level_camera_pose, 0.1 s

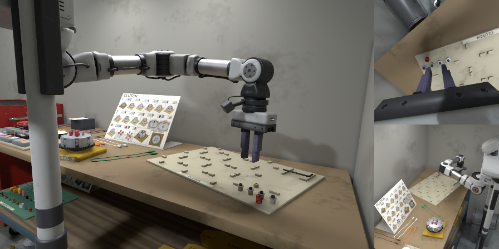R 177 169 621, 0 100 1, -61 -1 80, 25. Base. Camera 299, 1 14 99, 100 -4 0
R544542405500600501439499580025 B500500500

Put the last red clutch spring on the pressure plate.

R550551399500600501434500575025
